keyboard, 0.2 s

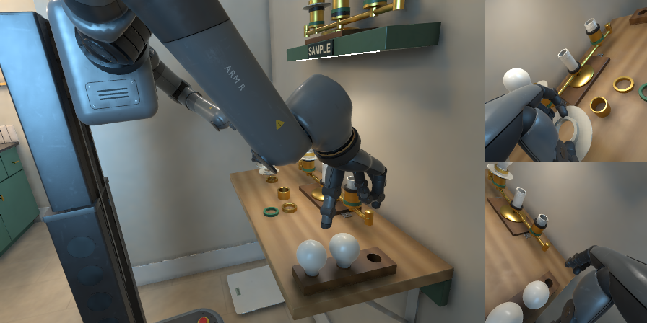R 169 253 425, -1 100 0, 85 0 53, 96, tips 17 -13 122, 29 107 123, 6 107 124, -13 40 67. L 63 321 890, -2 100 1, -99 -2 16, 23, tips 17 -19 108, 26 -72 109, 6 -44 67, -13 -41 60. Base. Camera 421, -3 33 94, 100 9 0

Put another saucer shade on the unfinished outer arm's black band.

L> d24 r12 s38 e1 j1 x15
